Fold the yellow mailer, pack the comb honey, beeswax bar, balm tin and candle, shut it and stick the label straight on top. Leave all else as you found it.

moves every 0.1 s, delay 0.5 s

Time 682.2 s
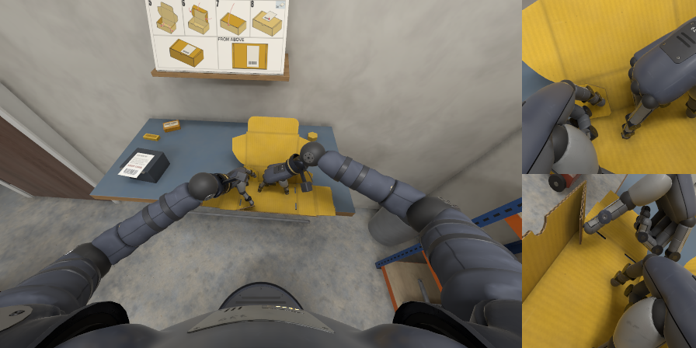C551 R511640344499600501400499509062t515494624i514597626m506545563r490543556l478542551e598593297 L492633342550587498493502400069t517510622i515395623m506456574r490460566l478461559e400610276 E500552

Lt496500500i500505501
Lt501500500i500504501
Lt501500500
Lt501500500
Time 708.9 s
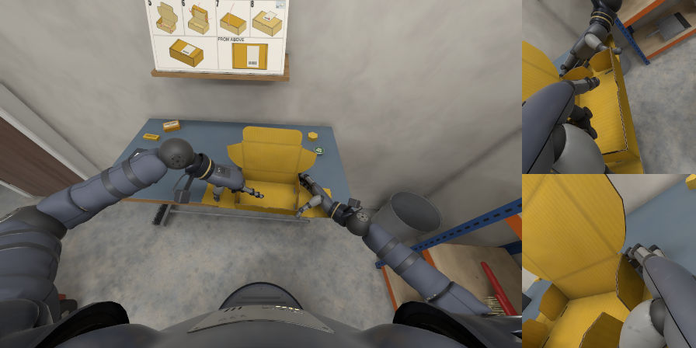C551 R529634337403521509508497600096t515463606i521630607m504630608r488631604l472620588e612611242 L475620321502600502401503484079t512506624i524369610m506457572r490459564l479461558e381584281 E500552

L465537494500484498500
Rt500501500 L466539498500485499500
L468540501500486499500
L470539503500487499500
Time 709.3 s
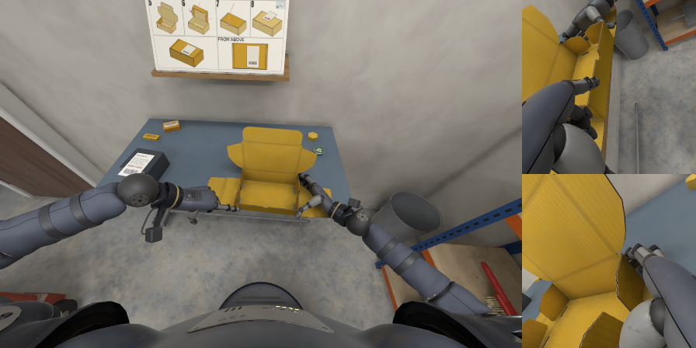C551 R529634337403521509508497600096t515463606i521629607m504630608r488631604l472620588e612611242 L456632309505600503409506458079t512506624i524369609m506457572r490459564l479461558e367574259 E500552

L480527508500492499500
Rt500500501 L493512514500497500500
Ri501500502 L501503518
L503500517
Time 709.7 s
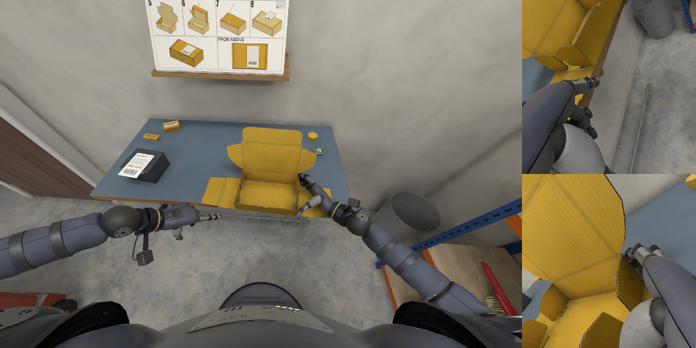C551 R529634337403521509508497600096t515464605i521629607m504630608r488631604l472620588e612611242 L441649308507600505421508439079t512506624i524368609m506457572r490459564l479461558e363566248 E500552

Ri501499501 L503500516
L503500516
L502500512
Rt500500499
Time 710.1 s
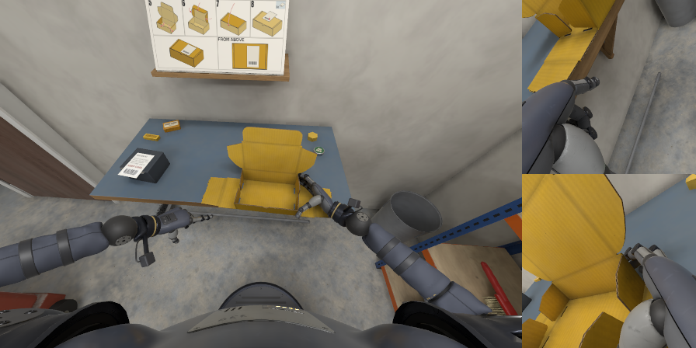C551 R529634337403521509508497600096t515463606i521630607m504630608r488631604l472620588e612611242 L438654313507600505424509435079t512506624i524368609m506457572r490459564l479461558e364569249 E500552

Ri500499501
hold
hold
Ri500499500l491498502
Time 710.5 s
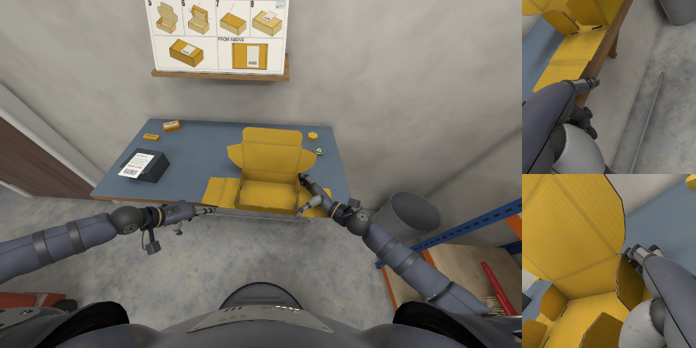C551 R529634337403521509508497600096t515463606i522630607m504630608r488631604l472620588e612611242 L439653318507600505424509435079t512506624i524368609m506457572r490459564l479461558e365573251 E500552

L500501502
Ri499499500 L500502503
L501502503
Rl491497503
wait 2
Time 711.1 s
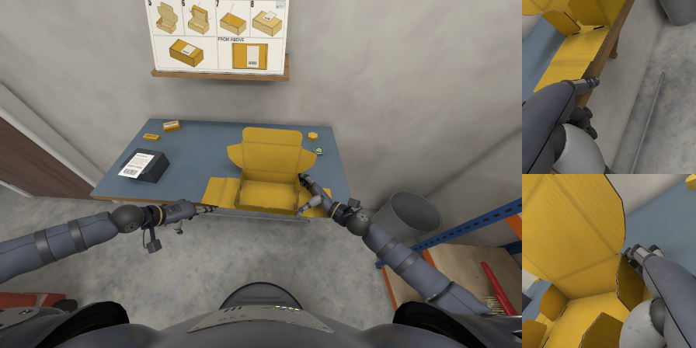C551 R529634337403521509508497600096t515463605i521630607m504630608r488631604l472620588e612611242 L439653318507600505424509435079t512506624i524368609m506457572r490459564l479461558e365573252 E500552

Rt500503503i500499501m500499500r500494505l497498503 L499496504500499500500
Rt500508506i500496503m500498501l498500501 L499491505
Rt500513510i500493505m500496502l499500501 L498487504i500497497
Rt500514509i500492504m500496502 L497485504i499495495
Rt500508506i500495503r500499501 L497483505500500500500i498495495
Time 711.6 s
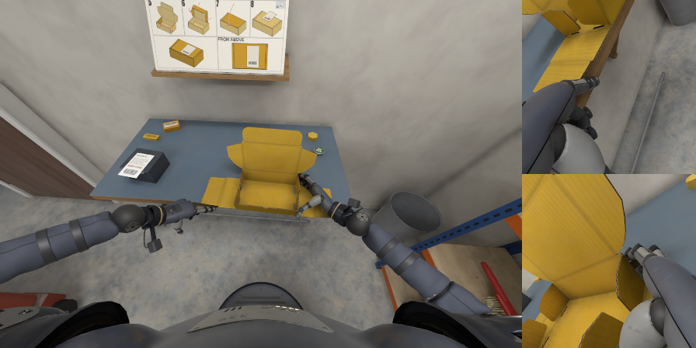C551 R529634337403521509508496600096t515463605i521630607m504630608r488631605l472620588e612611242 L439653319507600505424509435079t512506624i524368609m506457572r490459564l479461558e365573252 E500552

Rt500502502i500499501m500500501r500498502l500497503 L496480506500501500500i496495495
Rt500498499i500502500m500501500 L496479508500507500500i497495495
Rt499500500i500500501m500500501r500498502l500497504 L497480511500513500500i499495495
Rt500501501i500498501r500498501 L499483513500516499500i502495496
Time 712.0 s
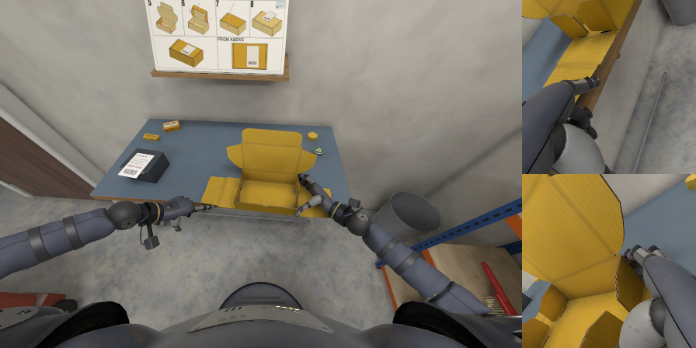C551 R529634337403521508508497600096t515472612i521624610m504626610r488625609l472622587e612611242 L437647320506600506425509435079t512506624i525369609m506457572r490459564l479461558e364570251 E500552

L502486513501517497500i504495496
Rt500501500i500499500 L504489513501516496500i506496496
Rt500500499 L505491512501515496500i506496496
Rm500501500 L504495508501510498500
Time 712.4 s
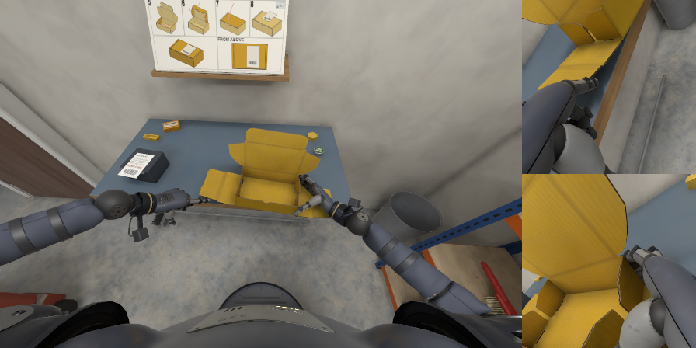C551 R529634337403521509508497600096t515470611i521626610m504626611r488623611l472621588e612611242 L436639323506600505418508443079t512506624i522368609m506457572r490459564l479461558e364566252 E500552

Rt501500501i501500501 Li501495495
Rt501501501 Li496495495
Li493495495
Li490495495
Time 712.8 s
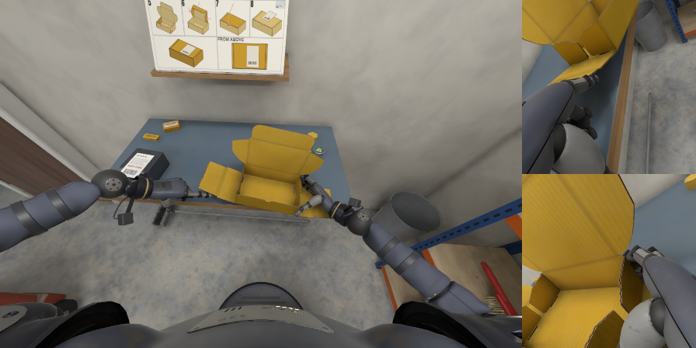C551 R529634338403521509508497600096t514468610i520626610m504626611r488622612l473620589e612611242 L437634327512599505407513465080t512506624i527366608m506457572r490459564l479461558e365570256 E500552

Rt501501501 L497498504499498500500i491497496
L493495507499496501500i495499498
Ri500498501 L493492509i498499499
L495489510i499499498
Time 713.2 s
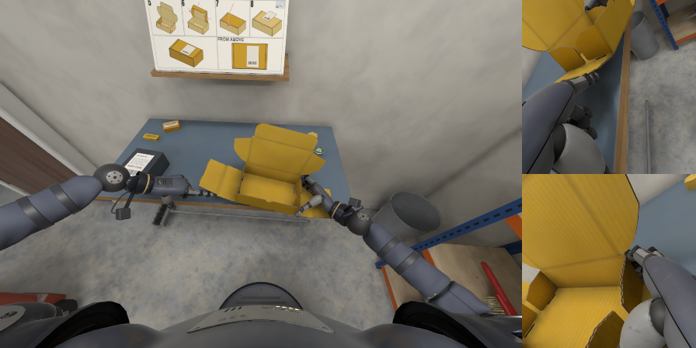C551 R529634338403521509508497600096t514466609i521628609m504627611r488622612l473620590e612611242 L438633328513599505406514468082t512506624i524362603m506457572r490459564l479461558e366571257 E500552

L500488511501502497500i498498497
L506488511502506494500i497499498
L506492509502506495500i497498497
L503497505i497497496
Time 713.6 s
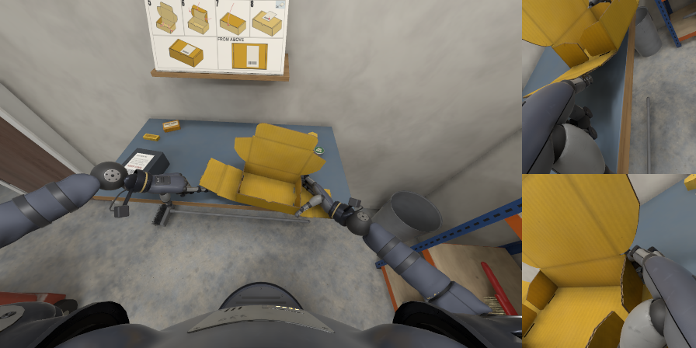C551 R529634338403521509509497600096t514466609i521628609m504627611r488622612l473620590e612611242 L436631330511599505407512465082t512506624i518363604m506457572r490459564l479461558e365570257 E500552

Li497497496
Ri501499501 L500501501499500499500i497497497
L500501501i497497497
Li498498497
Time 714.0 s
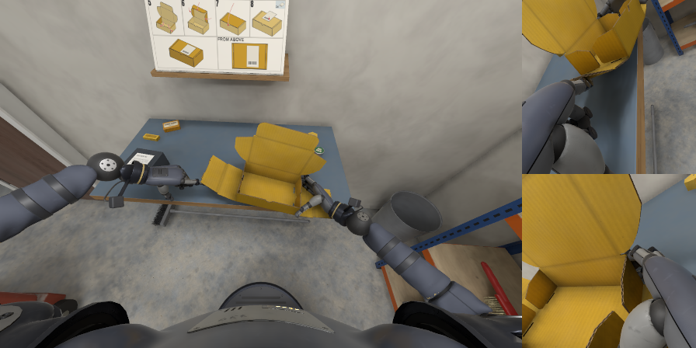C551 R529634338403521509508497600096t514466609i520628609m504627611r488622612l473620590e612611242 L437626334518598506406519471080t512506624i514366606m506457572r490459564l479461558e366571259 E500552

hold
L504500502500501499500t503492500i503522515m500500503r500500502l500500502
L513498502501503498500t503487501i505538519e502502506
L520496502501505497500t502487500i505532514
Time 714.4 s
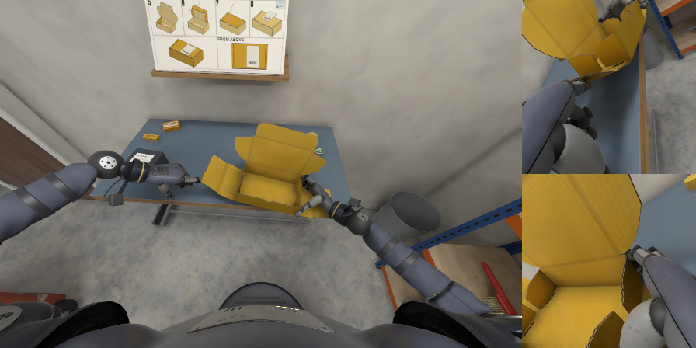C551 R529634338403521509508497600096t514466609i521628609m504627611r488622612l473620590e612611242 L437626334518598506406519471080t512506624i511365605m506457572r490459564l479461558e366572260 E500552

L523495503501506496500t501488500i503516504
L523496503501506495500t500488500i501505499
L523496503501506495500t500493500
L522496503501506495500t500495500i500506499
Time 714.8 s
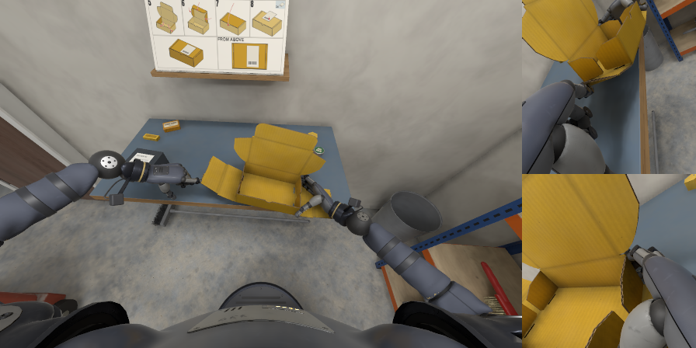C551 R529634338403522509508497600096t515466609i521628609m504627611r488622612l473620589e612611242 L441625334521598506406522474054t514497624i513399625m506457574r490459566l479461560e367572261 E500552

L519497503501506494500i500509499
L517498504500506493500i500510500
L516498504500506492500t500498500i500501500
L516499504501506492500t501487498i501510499m500500498r500500498l500500498
